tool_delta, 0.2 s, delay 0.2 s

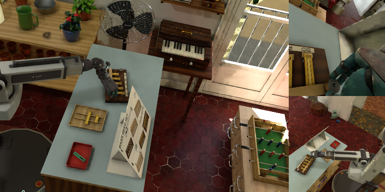R 8 1515 1293, 0 100 1, 82 1 -57, 20, tips 15 29 121, 25 64 123, 5 64 122, -8 28 66, -17 31 58. Base. Camera 1584, 11 75 65, 99 -14 0

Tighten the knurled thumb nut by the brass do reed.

R501500500498500597485t501516495i498488497m500493496r500500498l500501500 B500500500
